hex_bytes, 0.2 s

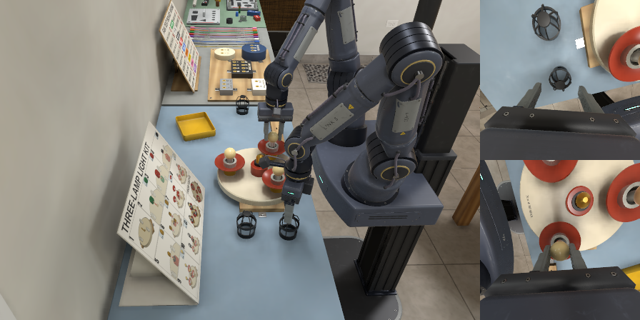R 129 730 1076, 0 100 0, -100 0 -4, 35. L 160 751 755, 0 100 0, 33 0 94, 74. Base. Camera 854, 1 61 79, 100 -2 0

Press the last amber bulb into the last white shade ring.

800800800800800800C4D80080080080080080053C800800800
